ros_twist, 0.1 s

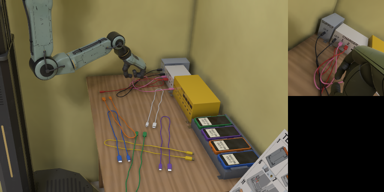R 479 165 69, -8 17 -98, 99 8 -7, 1, tips 22 42 129, 25 71 131, 8 52 89, -13 48 80. Base. Camera 158 -1333 830, 22 84 -49, 97 -22 5

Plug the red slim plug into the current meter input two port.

twist: {linear: {x: -0.094, y: -0.005, z: -0.004}, angular: {x: -0.04, y: -0.04, z: 1.15}}
gripper: {position: 0.001}
thumb: {thumb_x: 0.000, thumb_y: 0.000, thumb_z: 0.000}
index: {index_x: 0.000, index_y: 0.000, index_z: 0.000}
middle: {middle_x: 0.000, middle_y: 0.000, middle_z: 0.000}
ring: {ring_x: 0.000, ring_y: 0.000, ring_z: 0.000}
cmd_vel: {linear: {x: 0.000, y: 0.000}, angular: {z: 0.00}}
